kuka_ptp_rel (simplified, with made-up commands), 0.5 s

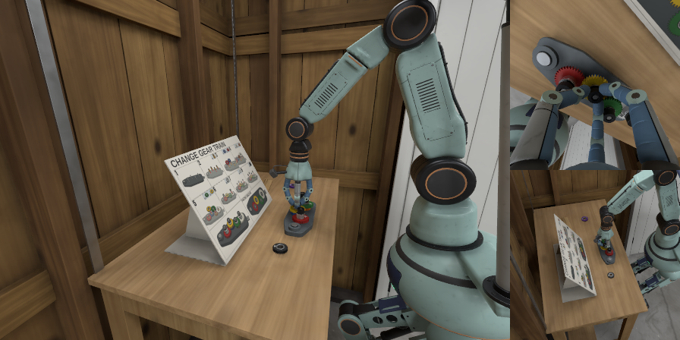R joints 6 2 127 2 39 76, 333 -34 61, 0 0 -100, 12 -99 0, 18, tips 0 -17 146, 16 6 146, -11 13 146. Torso joints 155. Base. Camera 215 714 404, 33 -90 -29, -94 -33 -2

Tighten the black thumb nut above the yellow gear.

PTP_REL {A1 0.06, A2 0.03, A3 -0.03, A4 0.05, A5 0.01, A6 -0.10}
GRIP(27.0)
SET_thumb({thumb_x 0.0, thumb_y -7.2, thumb_z 1.1})
SET_index({index_x 6.3, index_y 4.0, index_z 1.8})
SET_middle({middle_x -6.7, middle_y 4.9, middle_z 1.9})
